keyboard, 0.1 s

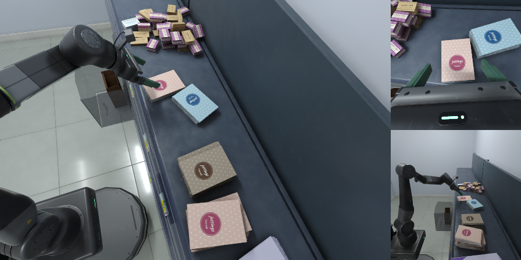R -114 502 472, 59 73 35, 52 0 -86, 110. Camera 603, 9 89 45, 99 -11 0

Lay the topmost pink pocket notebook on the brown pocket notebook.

> a6 r1 s4
